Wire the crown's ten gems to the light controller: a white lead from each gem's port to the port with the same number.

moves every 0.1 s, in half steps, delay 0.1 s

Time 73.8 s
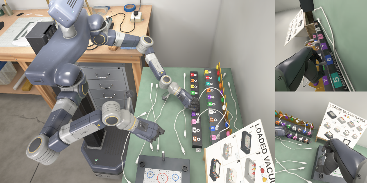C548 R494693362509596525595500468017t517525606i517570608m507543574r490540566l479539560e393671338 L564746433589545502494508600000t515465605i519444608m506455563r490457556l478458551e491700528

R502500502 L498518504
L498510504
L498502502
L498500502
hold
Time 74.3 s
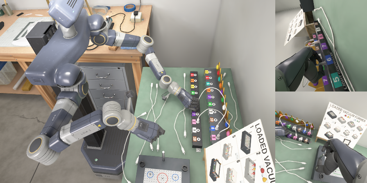C548 R494693362509596525595500468017t517525606i517570608m507543574r490540566l479539560e393671337 L564746433589546502494507600000t515465606i519444608m506455563r490457556l478458551e491699528

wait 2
L498500502t503486492i503514491
L498498502t501495498i501505498
Lt500501500i500499500
L498498502t500502500i500498500
L498496502t500503500i500497500
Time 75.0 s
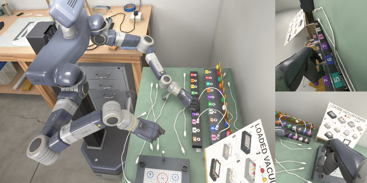C548 R494693362509596525595500468017t517525606i517570608m507543574r490540566l479539560e393671338 L563746433589546502494507600002t516466606i519443608m506455563r490457556l478458551e491699528

L496492502t500504500i500496500
L484488501t500510499i498487499m500501505r500502504l500500503
L472484502t501507500i499490499m500501506r500501503l500501503e504488508
L460476500m500500506r500502507l501502506
L452470501m500500506r500501504l500501503
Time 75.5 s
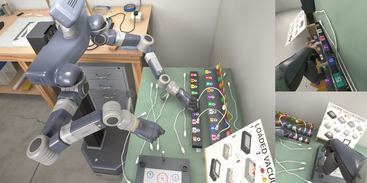C548 R494693362509596525595500468017t517525606i517570608m507543574r490540566l479539560e393671338 L559743433589546502494507600017t516475606i517431607m506456568r490458559l478459554e492697531

L448466501m500500505r500500504l500500503
L450458503i499500500r500500502l500500502
L455448515497502508500m500500502r500500502
L456436531491504517500r500500502e507444550
L451422545483496521500r500500502l501500501e500442558
